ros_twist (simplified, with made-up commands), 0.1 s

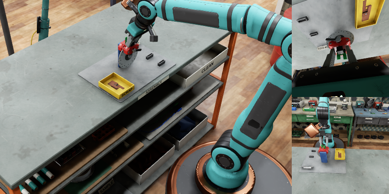R 570 91 155, 42 2 -91, -5 100 0, 34. Camera -399 1029 1071, 51 -54 -67, -70 -71 4

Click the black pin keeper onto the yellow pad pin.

twist: {linear: {x: -0.015, y: -0.004, z: 0.039}, angular: {x: -0.01, y: 0.05, z: 0.00}}
gripper: {position: 0.034}
